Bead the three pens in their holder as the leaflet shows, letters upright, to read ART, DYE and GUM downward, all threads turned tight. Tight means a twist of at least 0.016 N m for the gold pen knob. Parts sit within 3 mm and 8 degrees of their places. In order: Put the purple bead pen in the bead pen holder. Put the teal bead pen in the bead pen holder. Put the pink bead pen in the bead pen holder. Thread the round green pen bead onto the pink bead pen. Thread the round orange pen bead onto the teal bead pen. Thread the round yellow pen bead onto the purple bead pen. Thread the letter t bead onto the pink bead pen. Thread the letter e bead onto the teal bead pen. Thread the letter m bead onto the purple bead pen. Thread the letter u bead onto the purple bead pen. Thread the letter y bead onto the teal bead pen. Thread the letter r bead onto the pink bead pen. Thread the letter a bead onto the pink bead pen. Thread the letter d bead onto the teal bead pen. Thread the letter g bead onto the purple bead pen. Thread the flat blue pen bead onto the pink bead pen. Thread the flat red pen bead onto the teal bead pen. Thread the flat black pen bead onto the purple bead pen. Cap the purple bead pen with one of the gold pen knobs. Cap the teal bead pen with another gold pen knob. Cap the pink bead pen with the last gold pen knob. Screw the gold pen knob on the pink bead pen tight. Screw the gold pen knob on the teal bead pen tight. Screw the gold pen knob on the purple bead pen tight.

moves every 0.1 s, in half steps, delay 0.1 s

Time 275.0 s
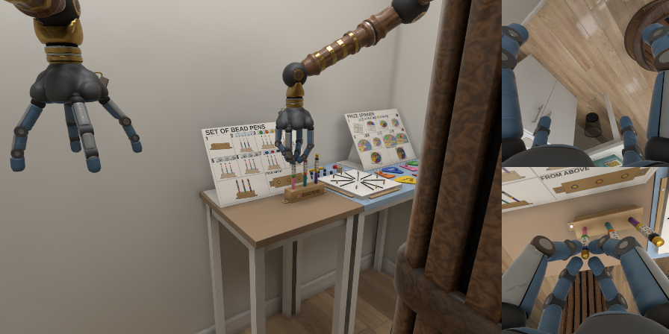C517 R539567497501600500593499462020t500480679i520500679m500520679r480500679e629445500 L411536398500600500579500561195t500610679i610500679m500390679r390500679e439456298

R502498500500460500500
R504498499500490502500t500505500i495500500m500494500r505500500
R504498499t500505500i495500500m500494500r505500500
Ri495500500m500499500r506500500
Rt500502498i497500498m500496497r503500498
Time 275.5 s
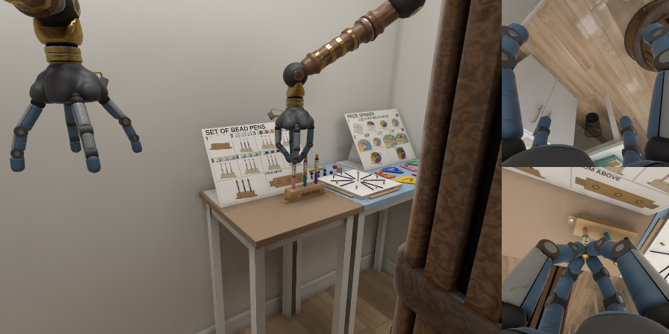C517 R539567497500600500600500499010t500485680i515500679m500515680r485500679e627441501 L411536398500600500579500561195t500610679i610500679m500390679r390500679e439456298

Rt500503497i495500496m500493495r505500496
hold
Rm500494497
Rm500495498
hold
